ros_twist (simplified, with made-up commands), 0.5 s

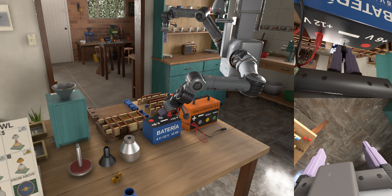R 540 -377 415, 0 0 -100, 0 -100 0, 94. L 520 543 145, 49 -50 -71, 71 70 0, 12. Base. Camera 505 1534 638, 9 -92 -38, -99 -11 1

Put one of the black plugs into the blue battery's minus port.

right_twist: {linear: {x: 0.000, y: 0.000, z: 0.000}, angular: {x: 0.00, y: 0.00, z: 0.00}}
right_gripper: {position: 0.094}
left_twist: {linear: {x: -0.009, y: -0.007, z: -0.058}, angular: {x: 0.03, y: 0.07, z: 0.00}}
left_gripper: {position: 0.000}
cmd_vel: {linear: {x: 0.000, y: 0.000}, angular: {z: 0.000}}
